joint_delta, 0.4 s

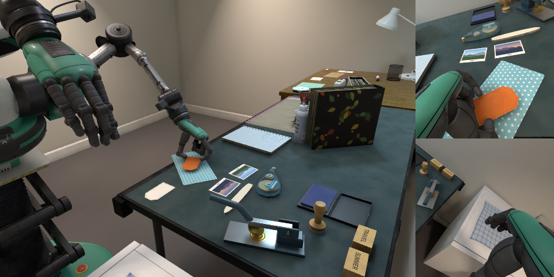R joints 130 16 -75 84 72 -98 64, 596 24 278, 0 0 -100, 100 0 0, 96, tips 15 -12 123, 21 106 124, 4 106 125, -13 107 122, -28 104 102. L joints 45 120 -50 126 81 -18 58, 475 406 8, 10 -33 -94, -94 -34 2, 27, tips 17 -19 107, 16 -76 108, 6 -45 63, -10 -43 56, -22 -42 51. Torso joints 89. Camera 1002 -188 429, -57 72 -40, 80 60 -3

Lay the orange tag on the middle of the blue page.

R500500500500500500500500 L496485499493474498518485t498490497i501510497m500500500r500501500l500500500
